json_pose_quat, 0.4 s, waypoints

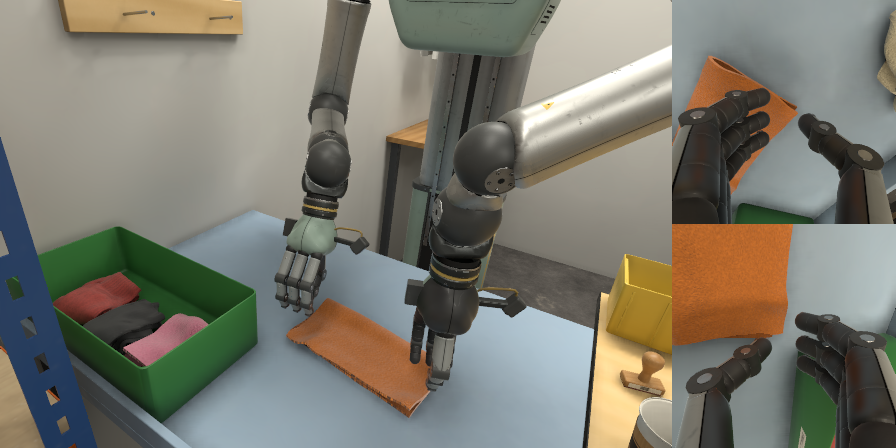R 465 -71 80, 36 7 -93, 92 13 36, 22, tips 0 -21 145, 23 19 146, 0 19 147, -23 19 146. L 480 168 82, 4 0 -100, 91 40 4, 26, tips 0 23 145, 23 -21 147, 0 -21 147, -23 -21 147. Base. Camera 922 271 506, -76 -47 -44, -55 83 5
{"right": {"position": [0.465, -0.071, 0.080], "rotation": [0.115, 0.642, 0.744, 0.146], "gripper": 0.022, "thumb": [0.000, -0.021, 0.145], "index": [0.023, 0.019, 0.146], "middle": [0.000, 0.019, 0.147], "ring": [-0.023, 0.019, 0.146]}, "left": {"position": [0.480, 0.168, 0.082], "rotation": [0.017, 0.546, 0.838, 0.012], "gripper": 0.026, "thumb": [0.000, 0.023, 0.145], "index": [0.023, -0.021, 0.147], "middle": [0.000, -0.021, 0.147], "ring": [-0.023, -0.021, 0.147]}, "base": [0.000, 0.000, 0.000]}

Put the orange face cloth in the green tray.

{"right": {"position": [0.456, -0.062, 0.094], "rotation": [0.112, 0.575, 0.794, 0.161], "middle": [0.000, 0.019, 0.146]}, "left": {"position": [0.470, 0.189, 0.106], "rotation": [0.016, 0.601, 0.799, 0.012], "gripper": 0.027, "middle": [0.000, -0.022, 0.147]}}
